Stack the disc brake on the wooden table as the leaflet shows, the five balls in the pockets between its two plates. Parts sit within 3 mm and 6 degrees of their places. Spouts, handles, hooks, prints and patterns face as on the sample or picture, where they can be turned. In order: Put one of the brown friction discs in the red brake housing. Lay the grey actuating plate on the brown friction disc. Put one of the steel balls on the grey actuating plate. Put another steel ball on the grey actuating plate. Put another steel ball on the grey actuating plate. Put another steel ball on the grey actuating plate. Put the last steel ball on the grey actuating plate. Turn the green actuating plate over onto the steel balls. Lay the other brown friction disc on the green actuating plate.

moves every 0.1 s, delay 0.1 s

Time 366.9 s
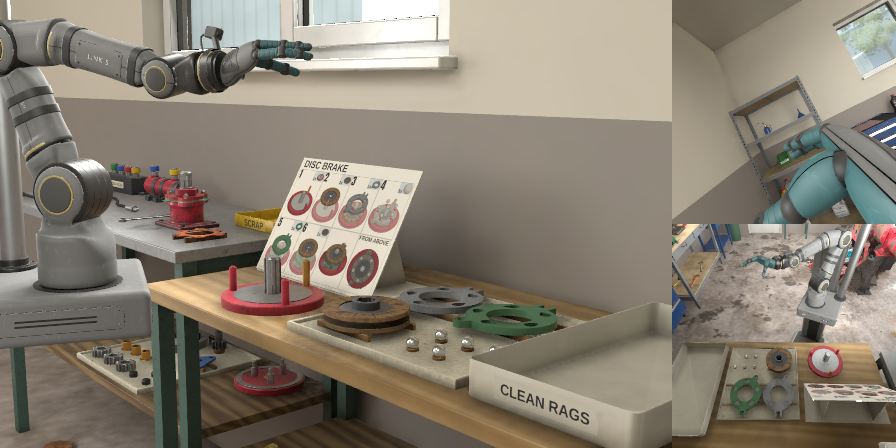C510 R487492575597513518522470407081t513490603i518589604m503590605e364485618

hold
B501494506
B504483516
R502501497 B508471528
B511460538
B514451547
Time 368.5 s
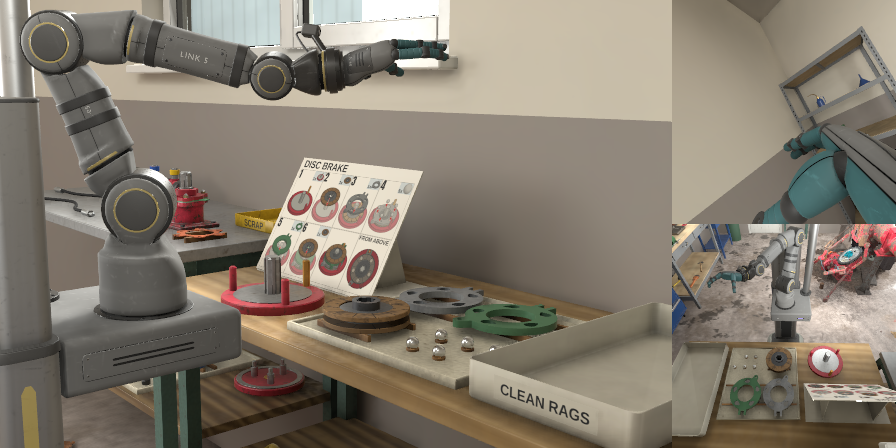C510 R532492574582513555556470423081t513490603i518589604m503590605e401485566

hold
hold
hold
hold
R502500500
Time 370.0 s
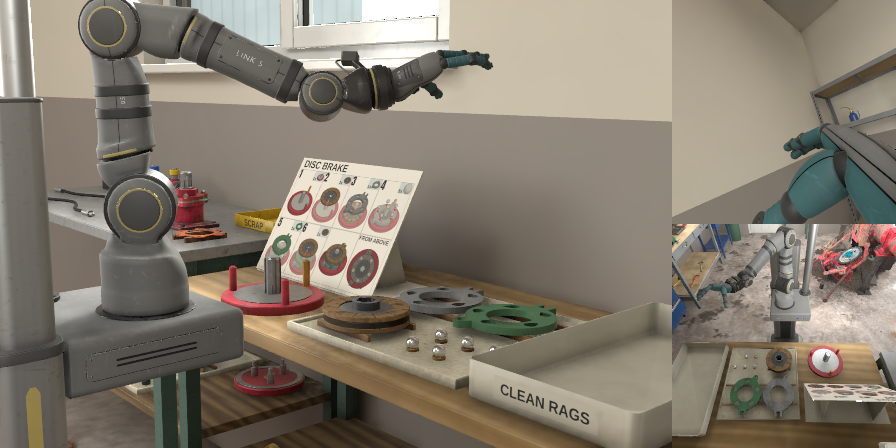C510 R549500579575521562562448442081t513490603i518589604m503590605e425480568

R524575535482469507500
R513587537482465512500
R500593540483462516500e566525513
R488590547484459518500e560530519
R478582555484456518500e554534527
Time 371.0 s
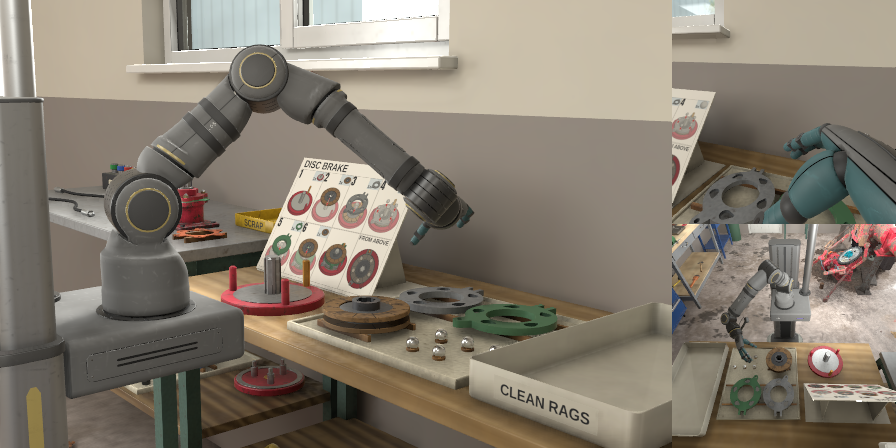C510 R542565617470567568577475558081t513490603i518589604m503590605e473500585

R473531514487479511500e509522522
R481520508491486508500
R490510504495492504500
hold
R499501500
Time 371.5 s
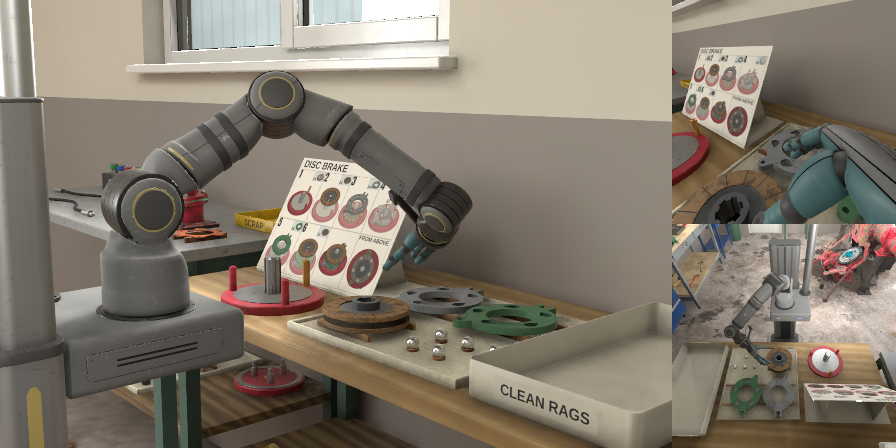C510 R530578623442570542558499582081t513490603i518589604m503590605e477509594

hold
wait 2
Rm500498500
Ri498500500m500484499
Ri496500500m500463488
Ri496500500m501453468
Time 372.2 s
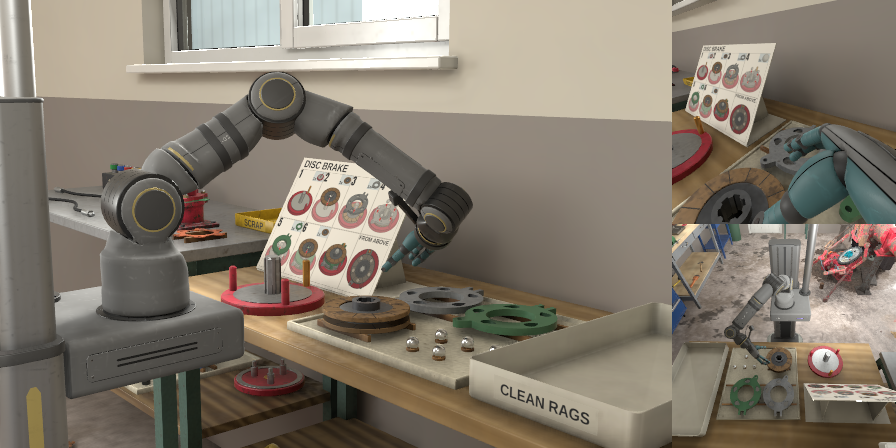C510 R529579623441570541557500582081t513490603i517589604m503580605e477509594

Ri497500500m502463463
Rm502483472
hold
Rm500498494
Rm500500496
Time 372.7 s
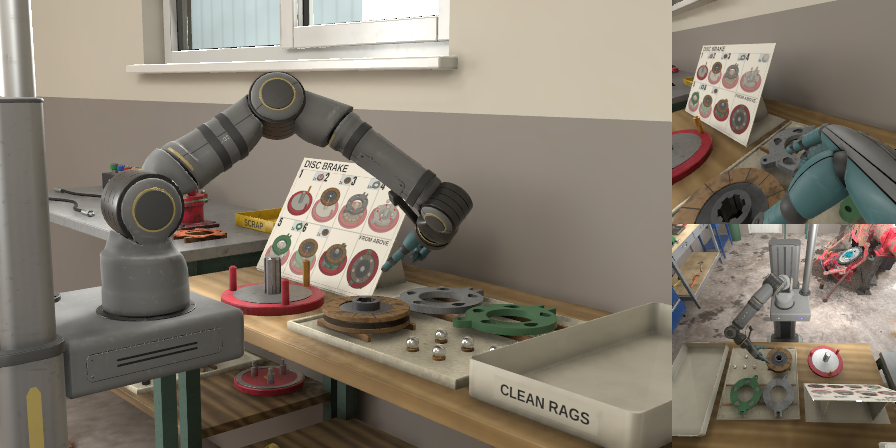C510 R529578623441570541557500582061t513490603i513589604m505537566e477509594

R498502501t500503501i500497501
R495506503t500509503i500491503m500500497
R490512506500500501500t500501500i499500500m500500499
R487517508t500515503i500486503m500500498
R484519509t500501500i500499500m500500501
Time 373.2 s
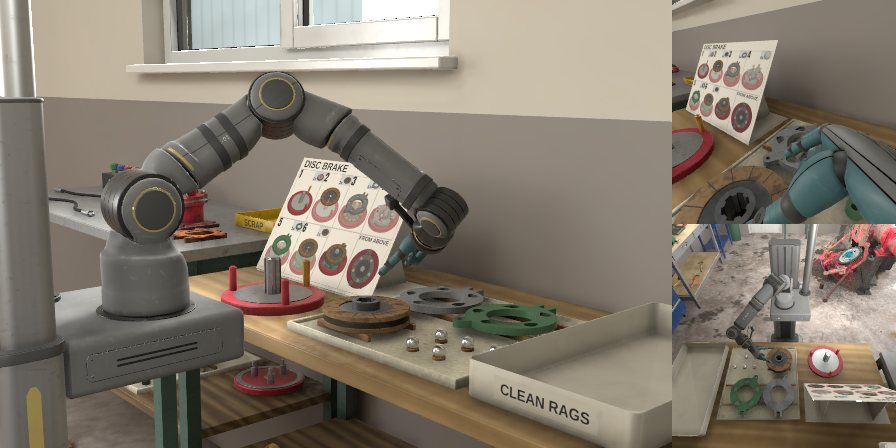C510 R527581624441570541557500582054t513494605i513585605m505536562e477509595

R483520509t500507501i500493501m500500499
R484520509t500515501i500486501m500500498
R484520509t500500499i500500499m500500501
R484522510t500497498i500503498m500500501
R483524510t500494498i500507498
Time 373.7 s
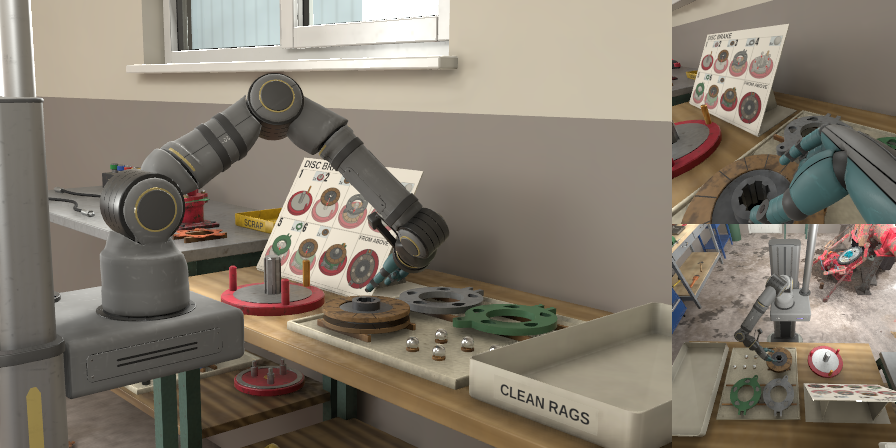C510 R520590628441569541557500582037t513506606i513573607m505536561e476509597

R486524508t500501500i500499500
R490520506t500513500i500487500m500500498
R494513504t500501500i500499500m500500501
R497507501t500505500i500496500m500500499
Rt500493499i500508499m500500501
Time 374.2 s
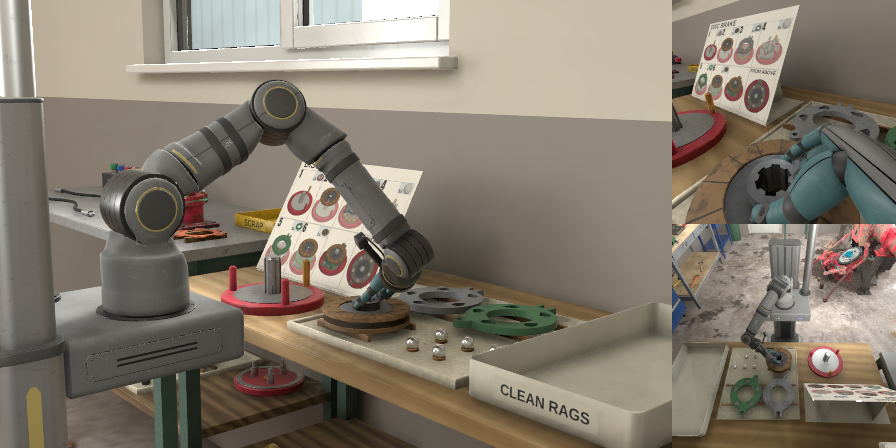C510 R515599631441569541557500582034t513507605i513571606m505536562e476512600

Ri500505499
hold
Rt499500500i500499500
Rt500506500i500494500
hold
Ri500494500
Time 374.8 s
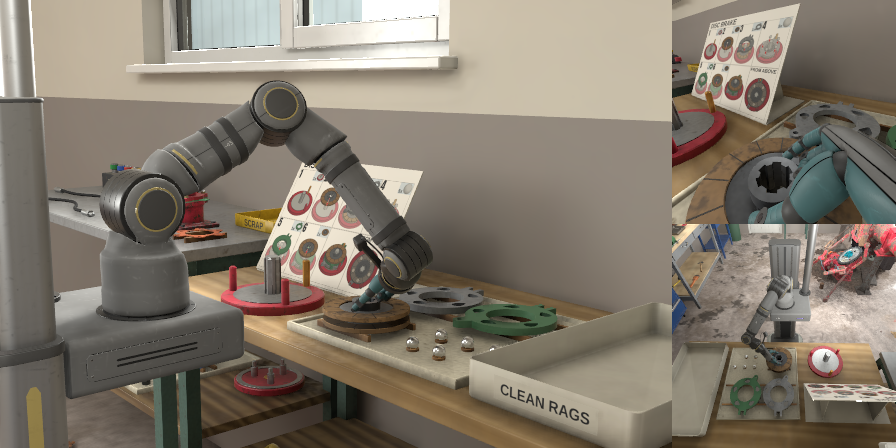C510 R515599631441569541557500582041t513503604i513576605m505537562e476512600

Rt500504500i500494500
Rt500503500i500494500
Rt500504500i500499500
R500500500t500501500i500499500
Rt500512499i501486499m500500499
Rt501524496i502474495m500500497
Rt502531492i503468491
Rm500500497
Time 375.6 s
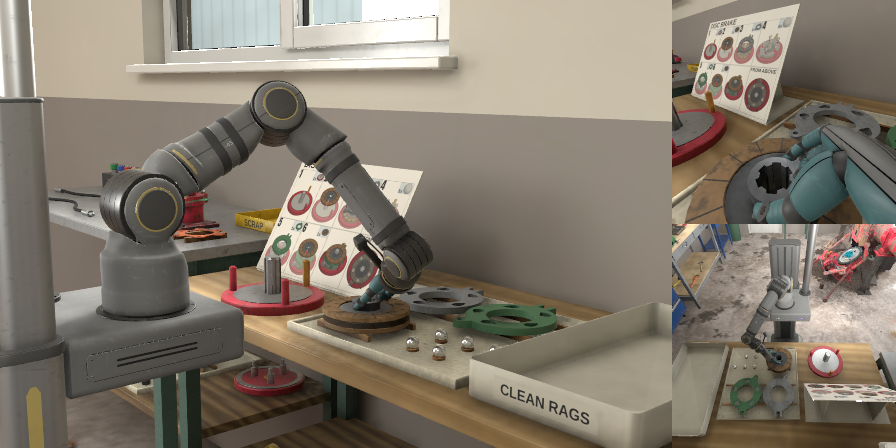C510 R515599631441569541557500582029t513510604i513568605m505537561e476512600

Rt503532491i505468490m500500497
hold
Rm500500497
hold
hold
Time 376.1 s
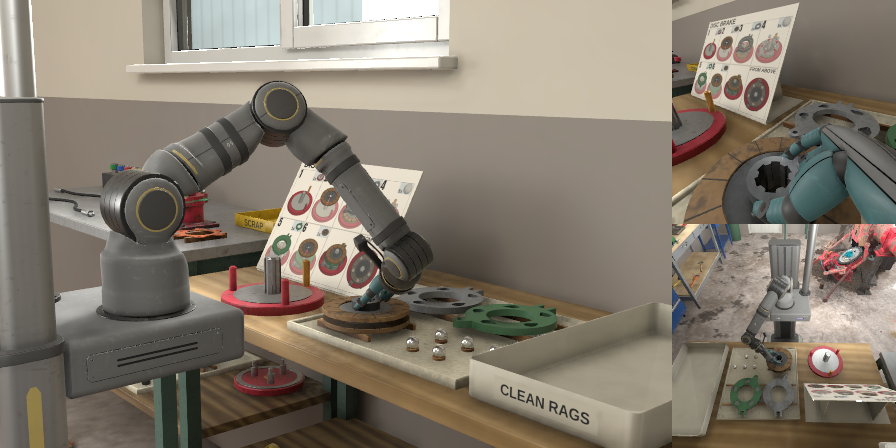C510 R515599631441569541557501582028t514511604i516568605m505537556e476512600

R500494500m500500498
R500489500
R500478500
R500469501t506531492m500501498
R496462507501500500500t508531492
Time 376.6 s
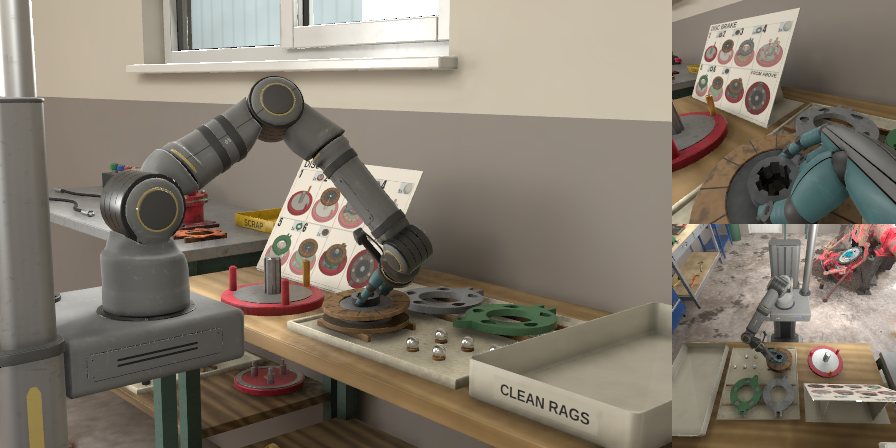C510 R515595632441569541557501582028t509512604i517567606m505537554e475511600

R491459516t509531492
R483467532t510532491
R476478545
R471487554e474487514
R469491556
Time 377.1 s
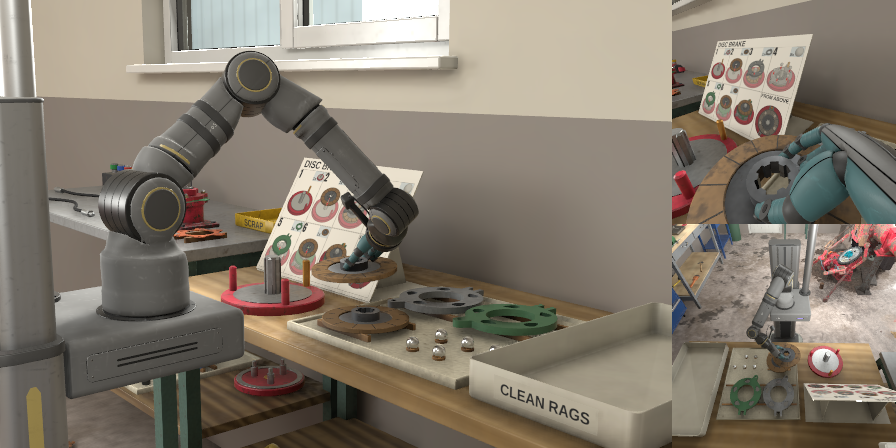C510 R508582644441569541557500582029t512511604i517567606m505538552e466501600

R471492553
R474493547t507532491
R480494536
R486495524
R493496512t507532491
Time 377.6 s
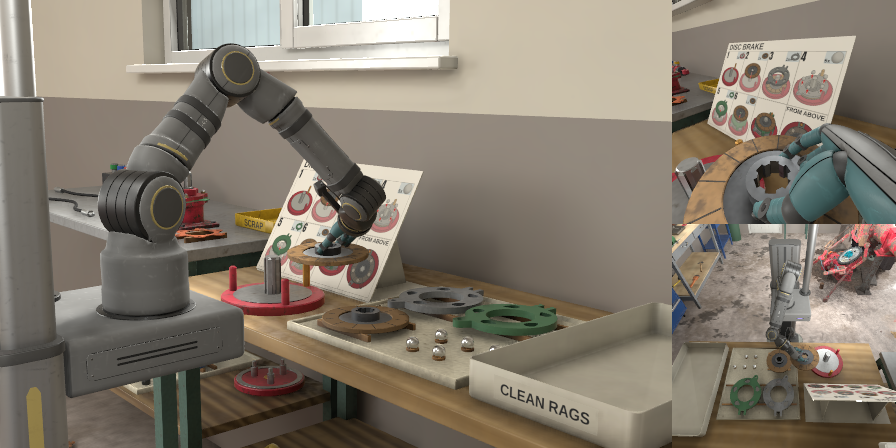C510 R497580664441569541557500582029t514511605i517567606m505538552e457497605

hold
hold
hold
R501498499
hold
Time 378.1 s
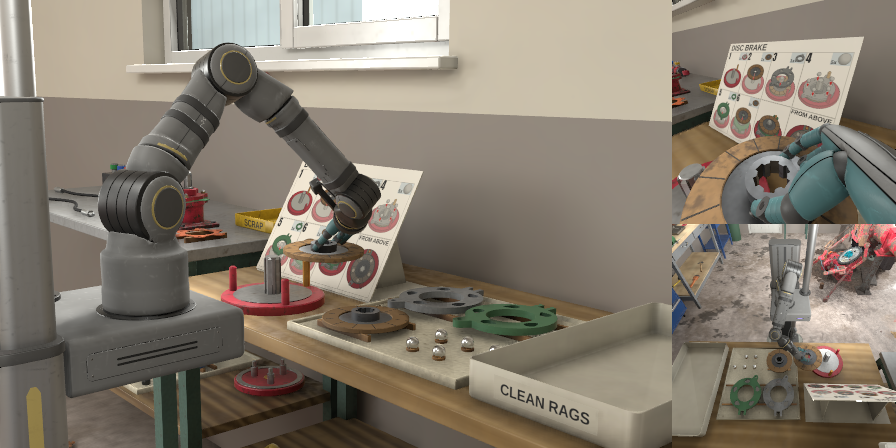C510 R496580667441569541557500582029t516511605i517567605m505538552e455497605

R498498501
R493499504500499500500
R483499512500498499500
R471500520499498499500
R459501528499497499500
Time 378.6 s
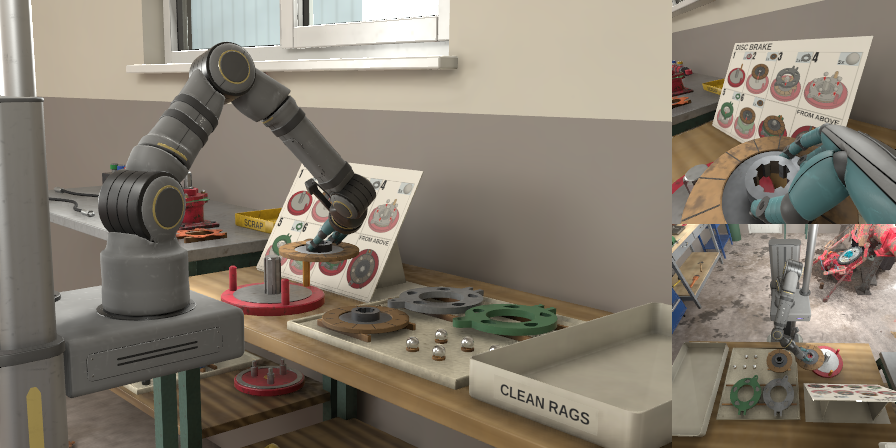C510 R492580669441570540556500583029t516511605i517567605m505538552e454496606

R451501533499497499500
R450502533499496499500
R454503531499497499500t506533490
R466506523499498500500
R481509513
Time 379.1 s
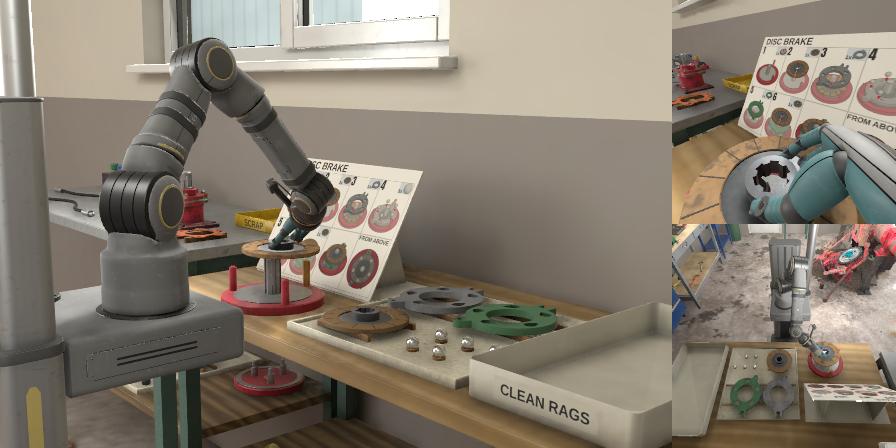C510 R472582683440571536552501585029t517511605i517567605m505538552e447494608

R493511504
R499511500
R501510499t502532491i500468490
R501511499e500508508
R501514499
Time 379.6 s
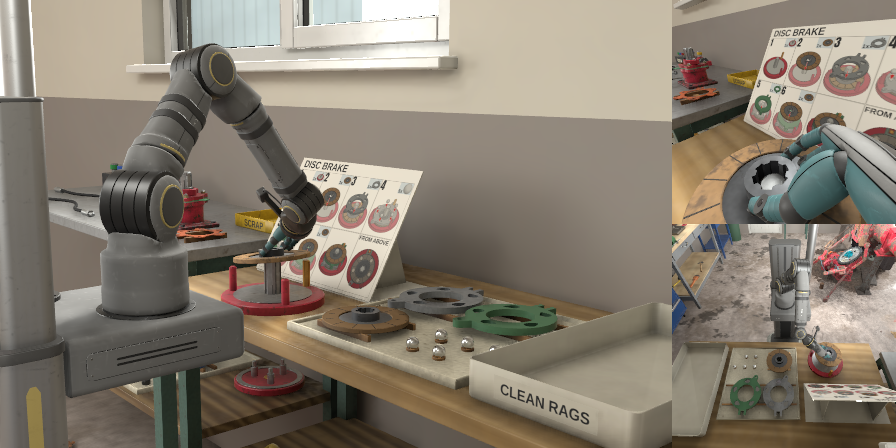C510 R468587685440571536552501586029t519511604i515567605m505538552e446496610

R500522498
R500527499
R500529499
R500527499
R501523499
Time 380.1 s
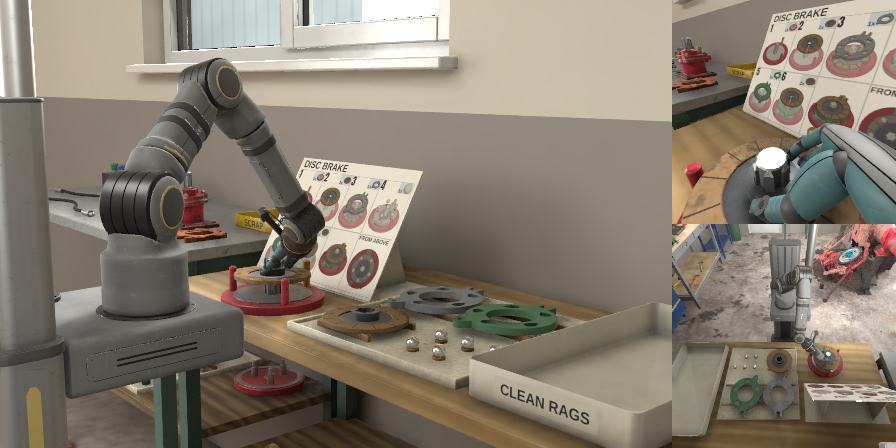C510 R468597685439571535551501586029t517511605i514567605m505538552e448502616

R501519499
R501514499
R500508499t502532491
R500504499
hold
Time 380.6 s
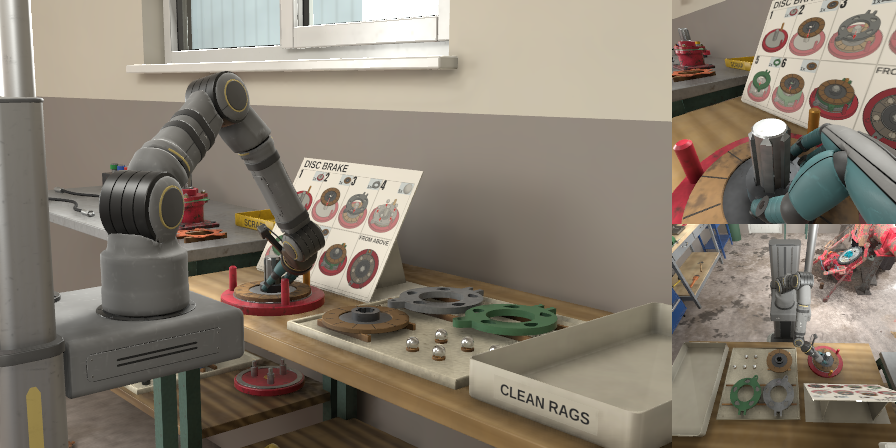C510 R468604685440571536551501586029t516511605i514567605m505538552e450508619

hold
R501498499500500500500
hold
hold
hold
R501498499
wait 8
R501499499t501518497i501482497
Rt500502500i500498500
Rt500499500i500501500
Rt500499500i500502500
Rt500499500i500502500
R500500499t500498500i500502500
Rt499491499i500507500m500499503
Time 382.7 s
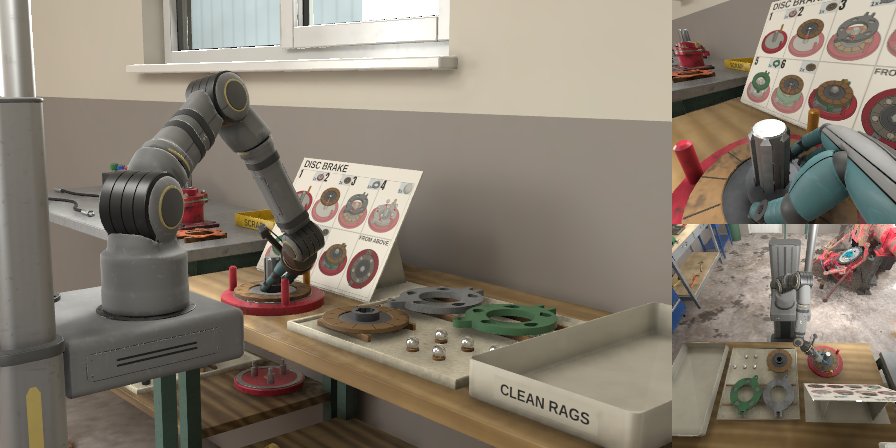C510 R469604685440571536552500586033t515508605i514570605m505538552e450507619

Rt499493500i500507500m500499506
Rt498496500i499504500m500498506
Ri499500500m500499506
Rm500500504
Rt499501500m500501503
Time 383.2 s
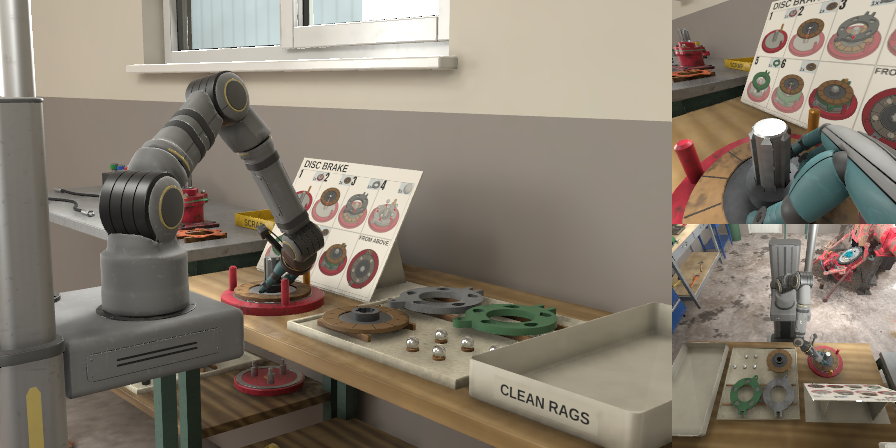C510 R468604685440571536552500586042t514502605i513576605m505536560e450507619

Rm500501502
Ri500499500
Rt500503500i500497500
Rt500508500i500492500m500500498
R502498499
R505495498499500500500t500502500i500498500m500500499
R511487494t500494500i500506500m500500501
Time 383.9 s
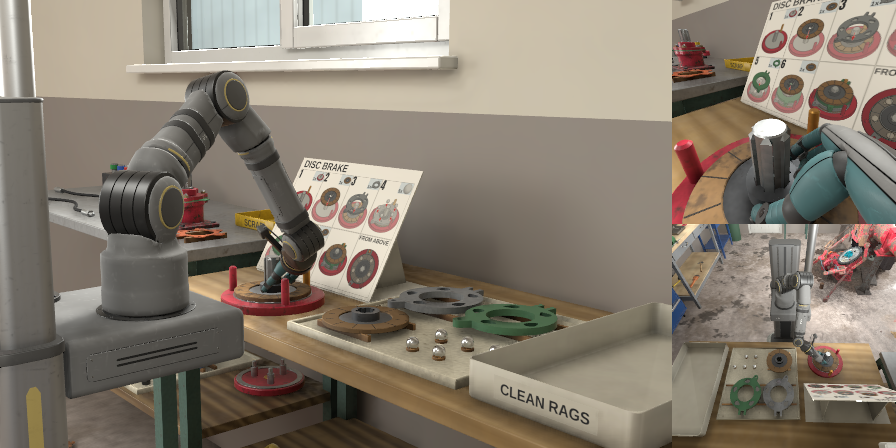C510 R469604685440571536552500586032t513509605i513570605m505537560e450507619

R518475490t500491500i500508500m500500502
R524463486t499493500i500507500
R530454483500501499500
R534456480499502495500t499500500i500500499
R540468476498506489500t500501500i500499500
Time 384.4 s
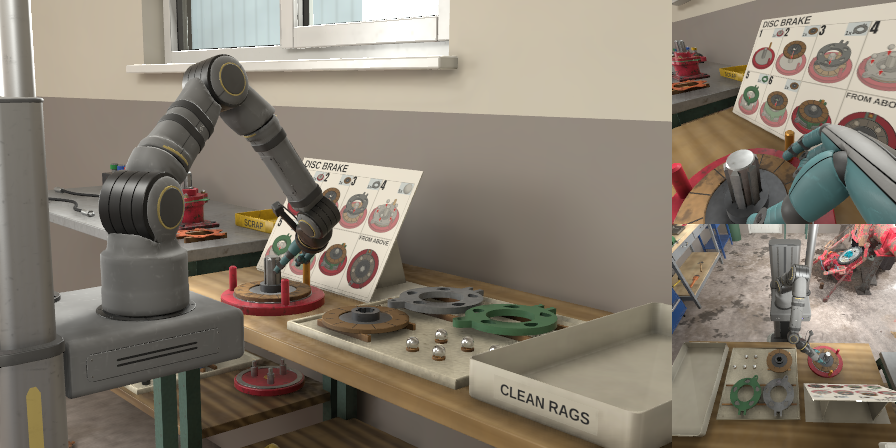C510 R478591680441572536552500585045t513500605i513578606m505537562e451501613

R542484474497508484500t501500500
R542496475497510482500t500506500i500494501m500500499
R542502476496510481500t500501500i500498500m500500501
R542505476496511480500t500505500i500495500m499500500e497497498
R541505476496511480500t501512500i501488500m500500498
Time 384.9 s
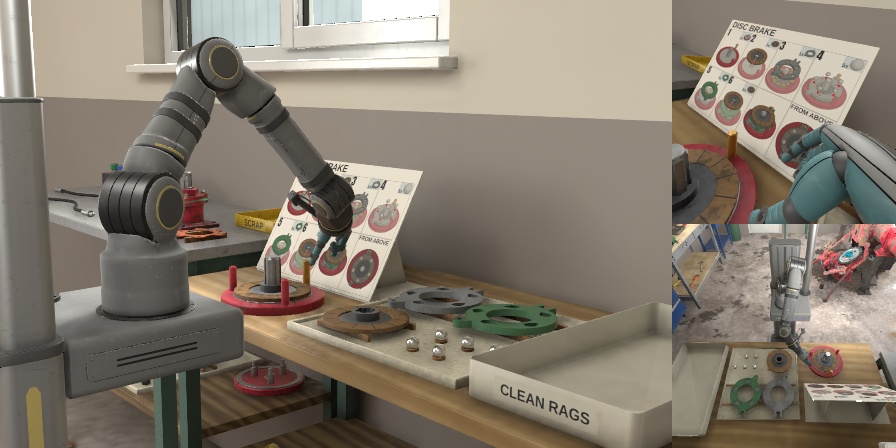C510 R497586670465585538562490578039t513504605i513574606m505537562e450494606

R541505476496511480500t500501500i500499500m500500499
R541505476496511480500t500507500i500493500m500500499
R541506476496511480500t500496500i500506500m500500501
R540506476496511480500t500498500i500503500
R541507476496511480500m500500501e499513516
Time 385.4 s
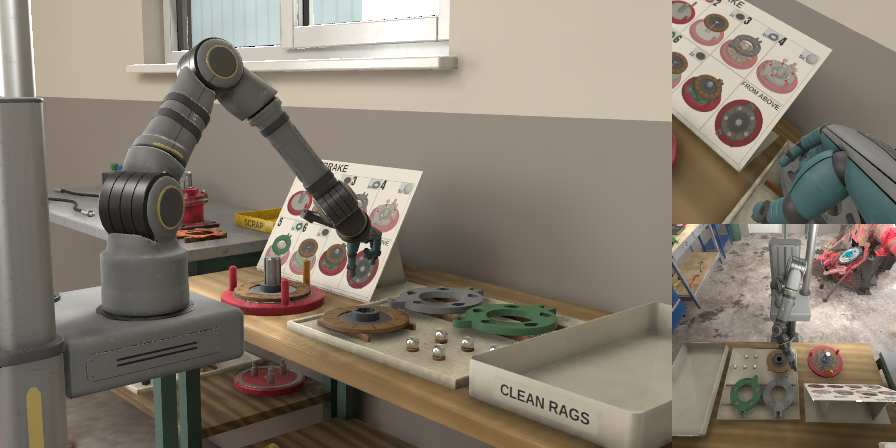C510 R515588659498593537568475568031t513509605i513569606m505537561e449495606

R540506477496510480500t500499499i500500499e499516520
R537506479497510481500e499519521
R532504482497509484500i500501500e500518519
R524503486498507488500t500501500i499500500
R515501491499504492500
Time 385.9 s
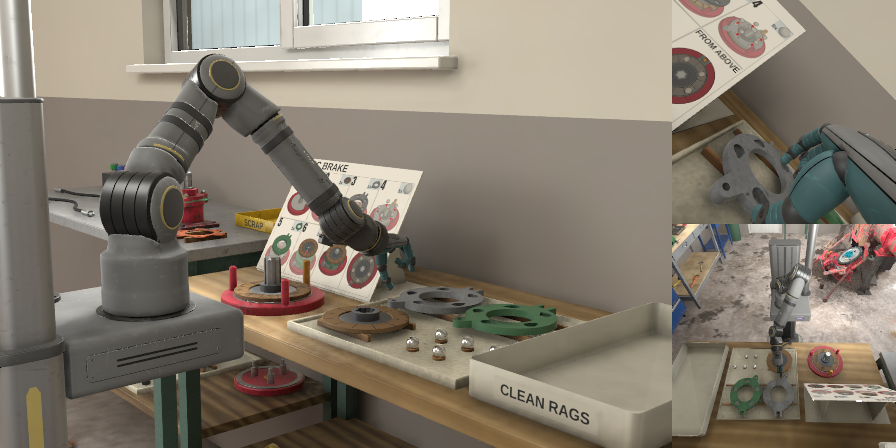C510 R532591650528591530569459560034t513507604i513572605m505537562e450501614

R508501496i500499500
hold
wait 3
Rt500498500i500502500m500500503
Rt500493501i502508501m499503517
Rt500486500i505513500m499516534
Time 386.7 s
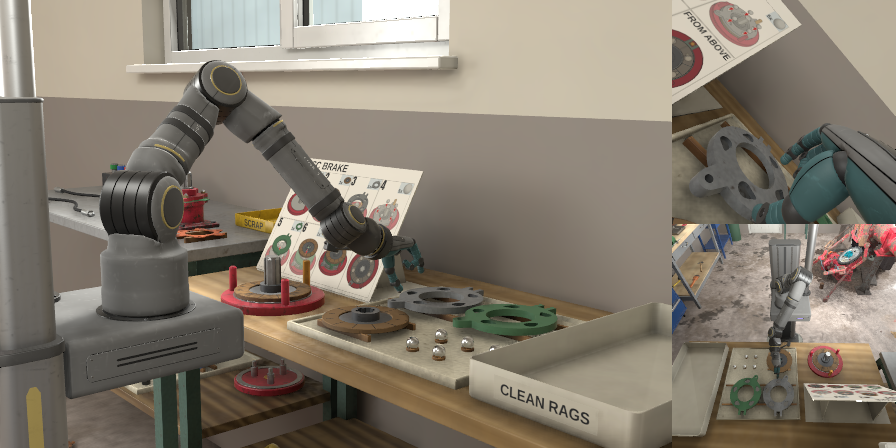C510 R535591648534590529568456559033t513508604i513571605m505537563e450504616

Rt500484499i505513499m500542538
Rt500488498i504508499m501550527
Ri503507499m501535510
Rm501519500
hold
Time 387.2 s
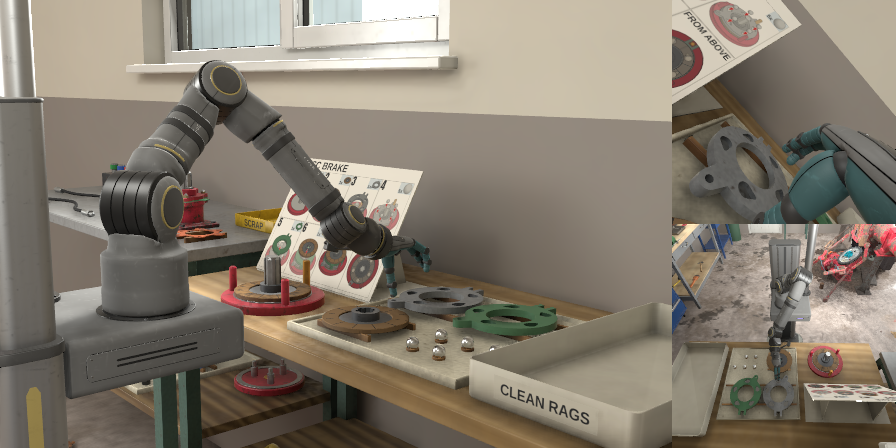C510 R535591648533590529568456559081t513491603i519587605m505582606e450504616

Rt500499500m500504500
hold
hold
hold
R501501500499500501500t500502501i501500500m500498500
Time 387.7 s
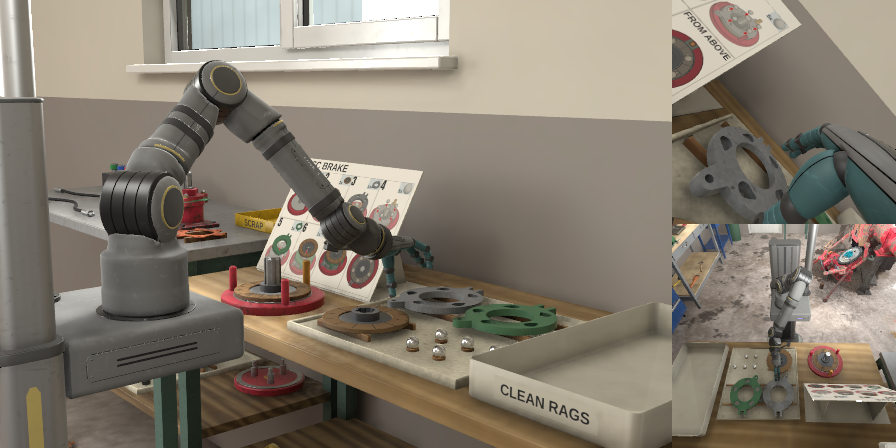C510 R535591648533590529568456559081t513489603i520588605m505589605e450504616

R502503502498500502500t500503501i500497501
R504505503497500503500t500504501i500498501
R504507504496500504500t500512503i500495502m500495501
R505507505496500505500t500503501i500497500m500495500
R504507505496500505500t500505500i500498500
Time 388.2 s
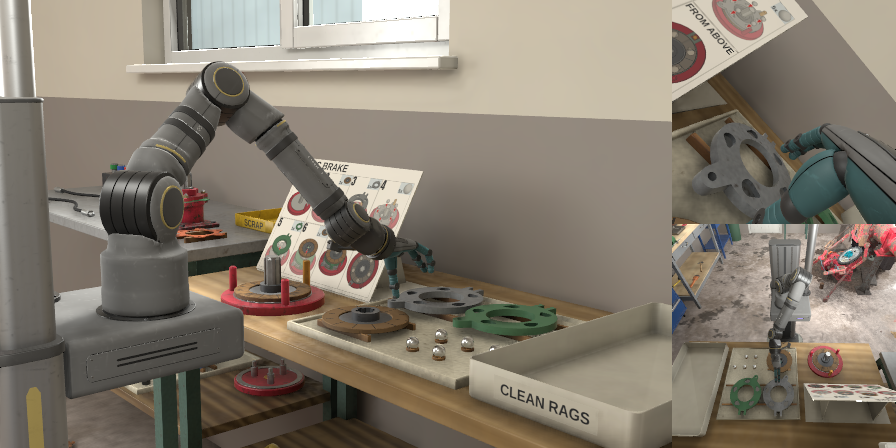C510 R536593650530592525570461560076t513496605i520583606m505586606e451505616

R505507504497501505500t500501499i500501499m500497499
R505507504497501504500i500500498m500496500
R505507505496500504500t500502499i500497498m500495500
R505507505496500504500t500504500i500496498m500495500
R504508505496500505500t500505500i500500499m500495500
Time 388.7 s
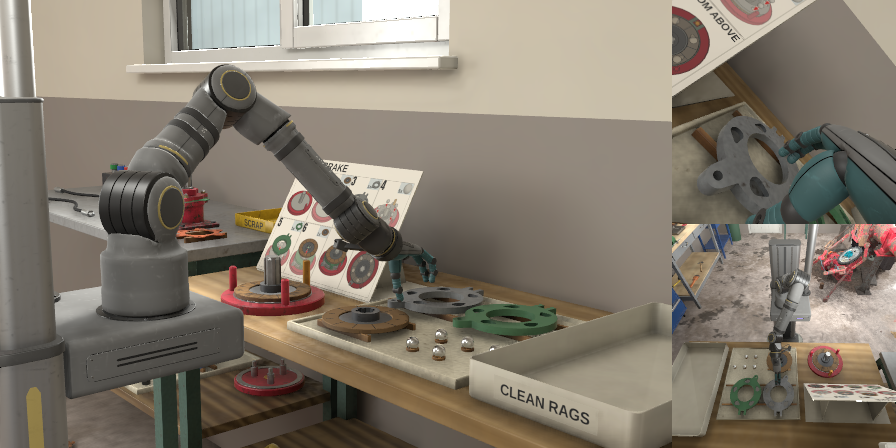C510 R538597652524595520572469562066t513500605i519577606m505579605e454506616

R505508504496500505500t500505500i501496500m500495500
R505508505496500505500t500504500i500495500m500495500
R505510504496500505500t500504500i500495500m500495500
R504514504495500506500i500499500m500499500
R503517503494500507500t500510499i500496500m500495499
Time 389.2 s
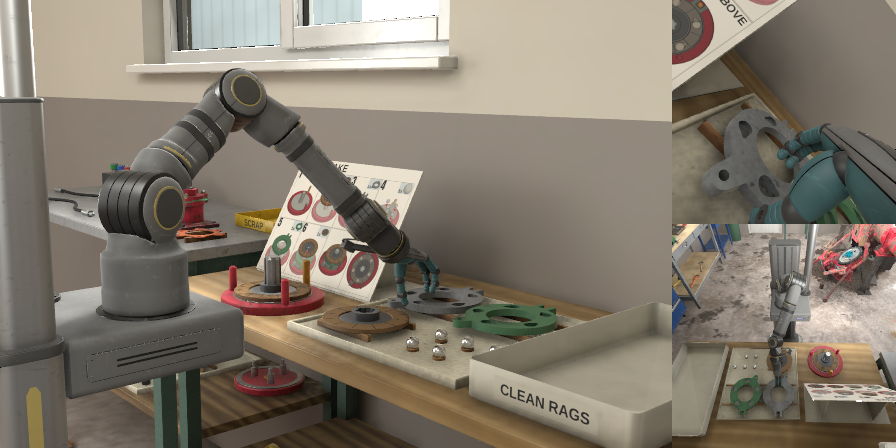C510 R540601654516598514574479563053t513506605i520572605m505572605e458507614

R502517502494500507500t500501500i500498500m500498500
R502514500495500506500t500505500i500496500m500496500
R501508500t500498500i500499500m500500501
Rm500501500
Ri500501500
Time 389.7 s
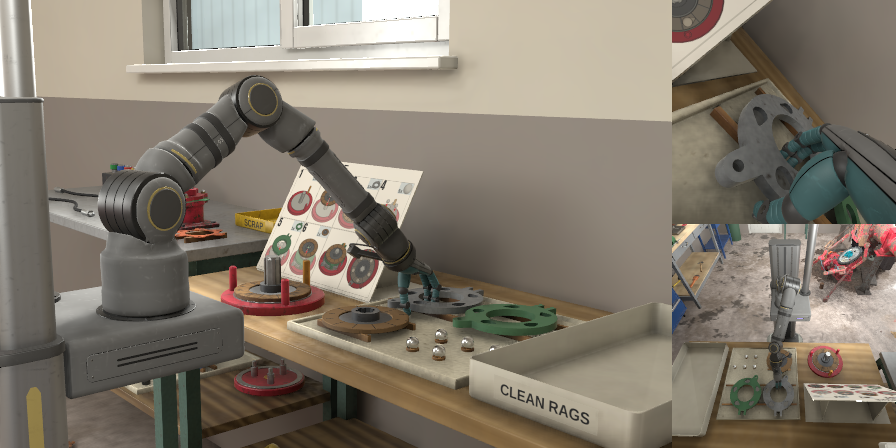C510 R540607654508599506576490564046t513511604i520569605m505569605e465510611

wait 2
Rt500503500i500497500m500497500
Rt500505500i500495500m500495500
Rt500505500
Rt500505500i500495500m500495500
Rt500504500i500495500m500495500
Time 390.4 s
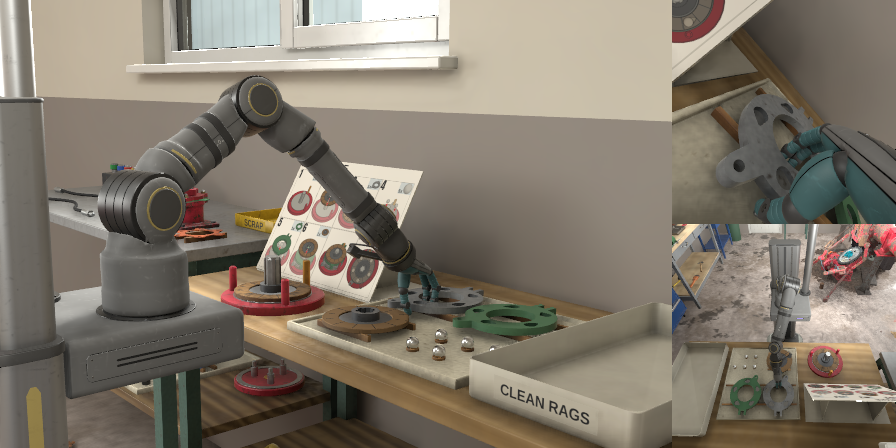C510 R540607654508599506576490564039t513513604i520565605m505566605e465510611

Rt500504500i500495500m500495500
Rt499499500i500499500m501500500
R500500499t500510499i500495499m500496499
Rt501521495i499490498m500491497
Rt503528491i499486496m499487495
R501499500
R502494501501500498500t502527491i498485496m500486495
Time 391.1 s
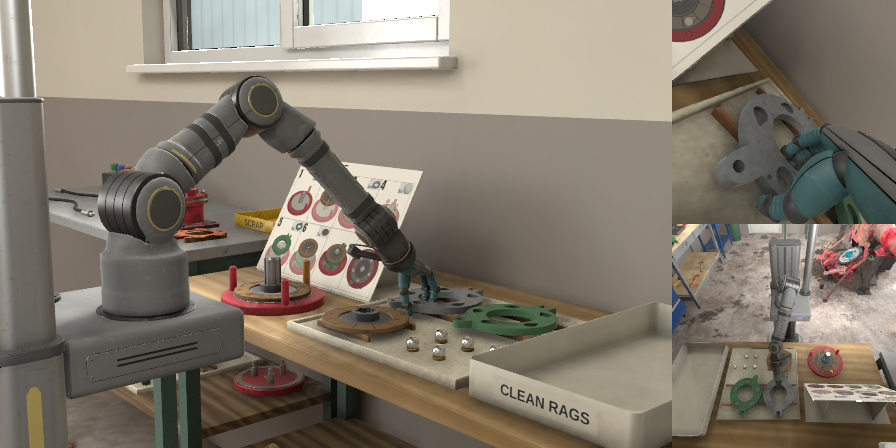C510 R540608654508599506576490564032t513518604i520562605m505562605e465510611

R504487503503500496500t502522493i498485497m500486496
R507478505506500494500t500512497i498484496m500486496
R510473508508500491500t500511497i498483496
R513469510510501489500t500512496i498484495m500494499
R513465511511500487500t501515494i499487496m500497500
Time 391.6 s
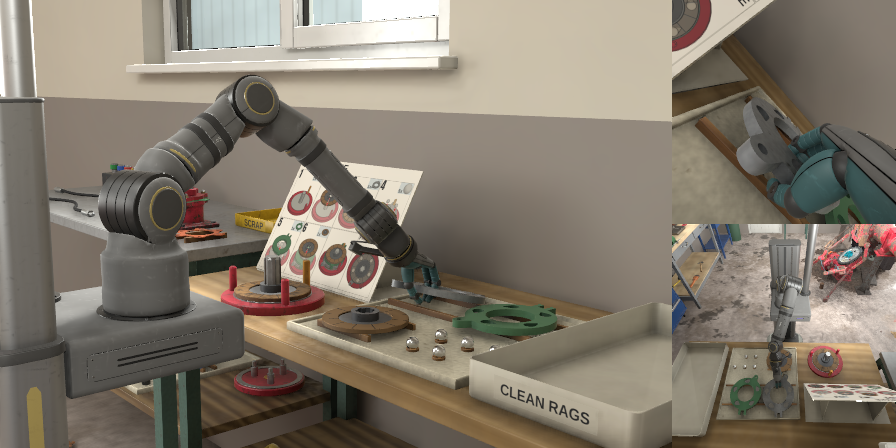C510 R543603656514598512575482563005t514532601i519552603m505547601e463510613

R514466512513500485500e485506515
R515468512514500484500t501510497i499491498m500496500
R516472512515500483500m500496499
R517475513515500482500t501510496i499491497m499495498
R518478514515500482500t501515494i499491497m499495498
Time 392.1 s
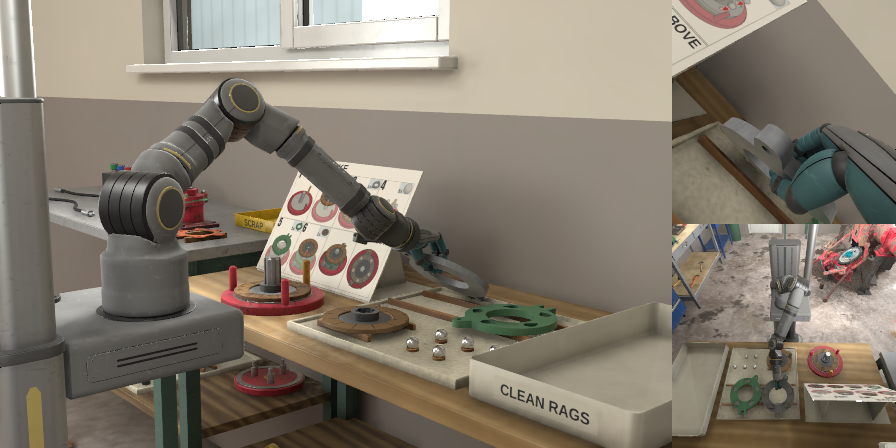C510 R550590662535589530568454557000t513536601i518545603m505543601e457512619

R518479514514500483500t502518492
R516476512512500485500
R513471509510501488500t502518492m500496499
R509465506507501492500i498492497
R504460503m500495498
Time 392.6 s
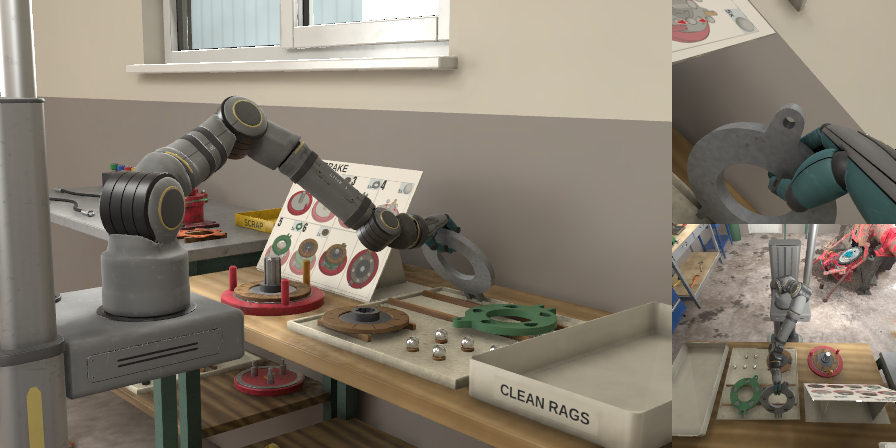C510 R558580669554571545554430546000t513536602i519544603m504541601e457519623

R500461500502500498500t502520491i499492497e493485497
R499467499t503522490e494487497
R499480498i500495498m500495497e497492498
Ri499496498m500495496e500496498
hold
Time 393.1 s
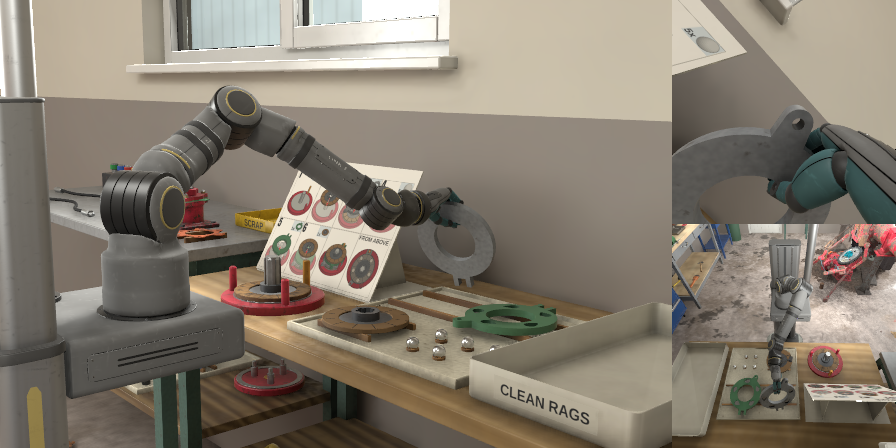C510 R559567670557567547552426543000t512533603i519541603m504540602e455514621

R498495499
hold
hold
R493493499
R487489500
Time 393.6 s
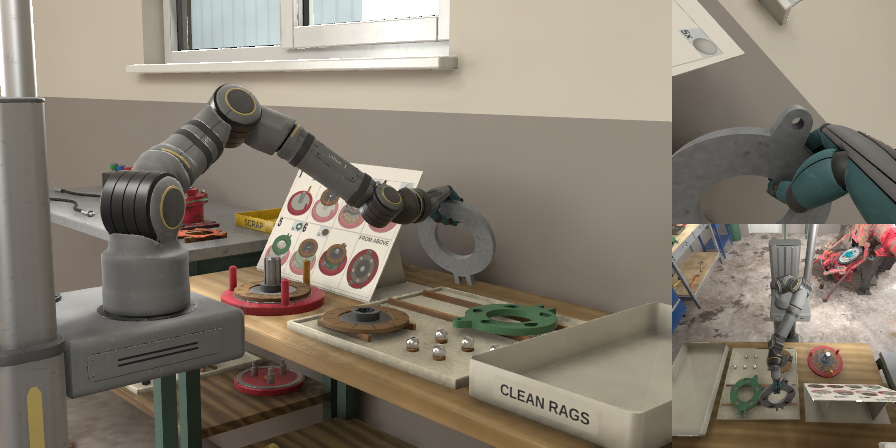C510 R559567670557567547552426543000t512533603i518541603m505540601e455514621

R474483503i500496499m500494496
R462478505
R450476508
R443475510501501500500
R439478511501502500500
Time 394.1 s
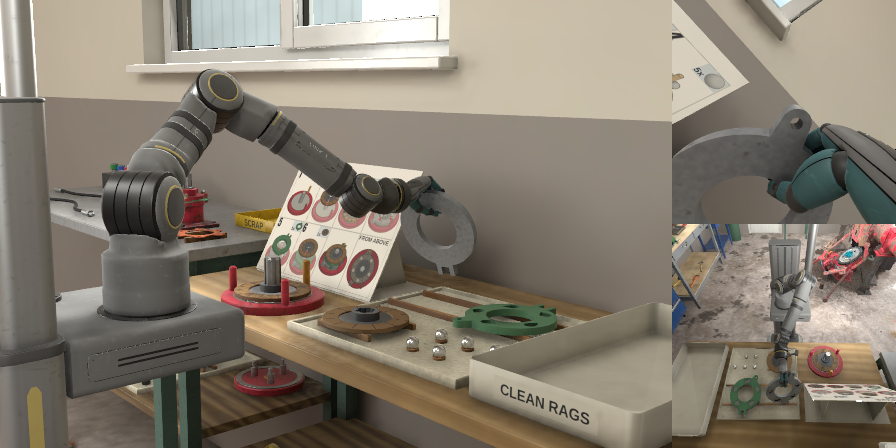C510 R548562672557567548551426543000t512533603i519541603m504539601e446506620

R436481511501503499500
R435486511500503499500e450485489
R434490511500504499500t504522490i499497499e449490489
R434492512501505499500e449495488
R434494512501505499500
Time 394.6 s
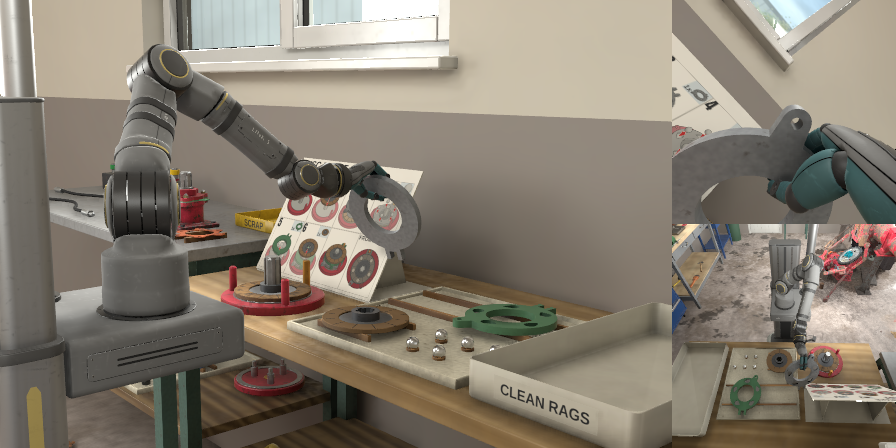C510 R520555678559566546552425541000t512533603i519541603m504539601e425497615

R434495512501505499500
R434495512500505499500
R434496512500505499500
R435496512501505499500
R439496511501505499500
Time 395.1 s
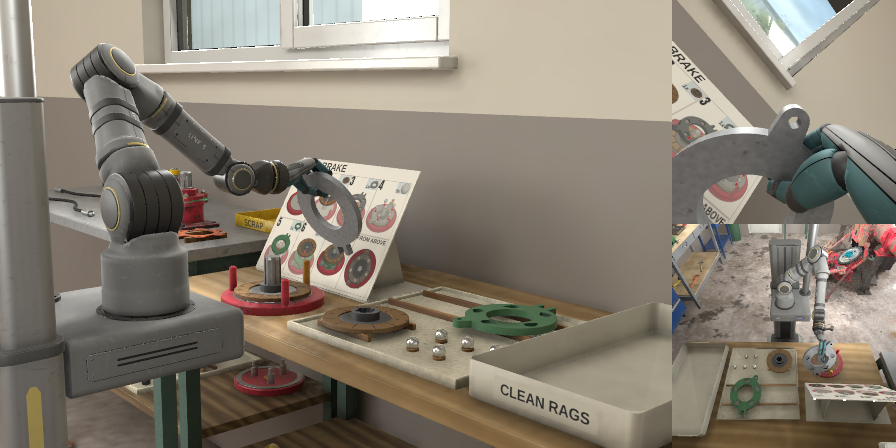C510 R492554684563565542555424536000t512533603i519542604m504539601e404498608

R446495510501505499500
R459496507m500494495
R472497504
R485497501500501500500
hold
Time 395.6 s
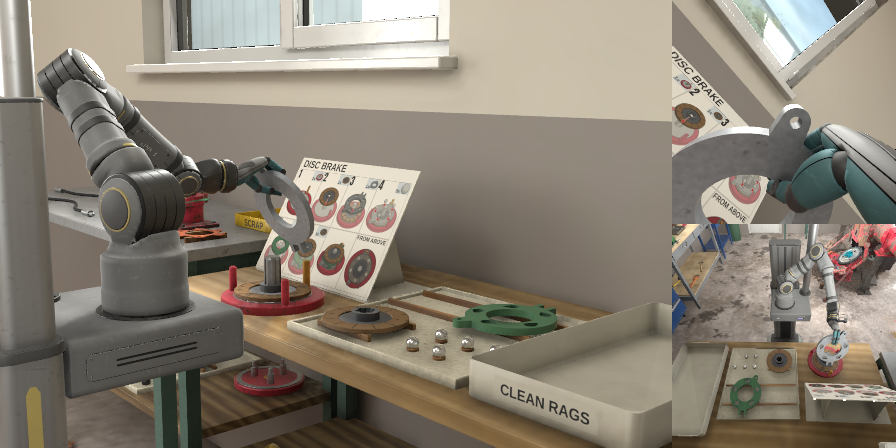C510 R471554688566564538556424532000t513533603i519542604m504539601e394500603

hold
R500496499
hold
hold
hold
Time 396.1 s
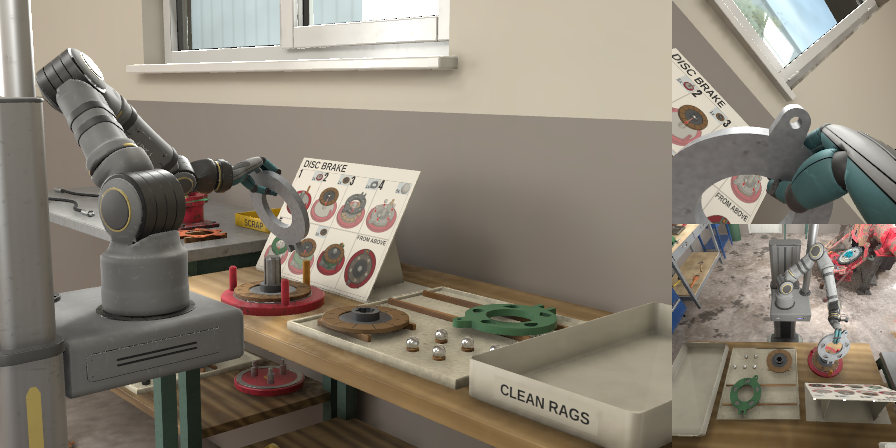C510 R469554688566565538556424532000t513533603i519542604m505539601e394499603

R500496498
R501495498
hold
hold
hold
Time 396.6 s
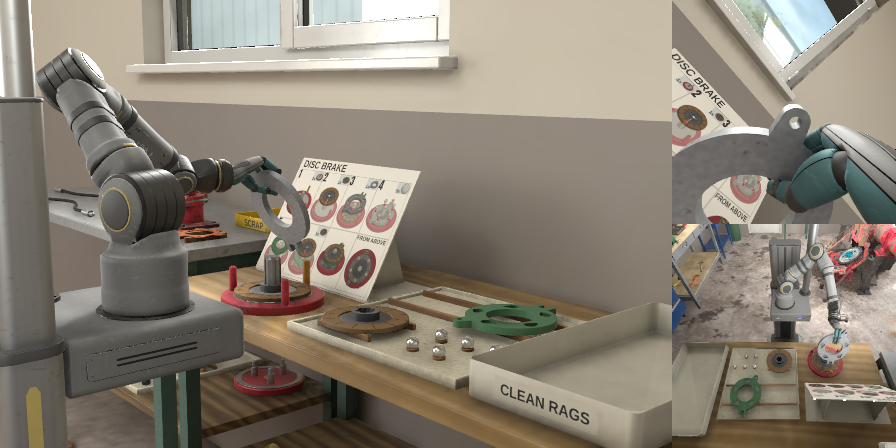C510 R470554688566565538556424532000t513533603i519542604m505539601e394499603

R502502501501498500500
R504508504501496500500t504522490i499498499m499493495
R506517506501495500500
R507523506501496500500
R505523504501497501500
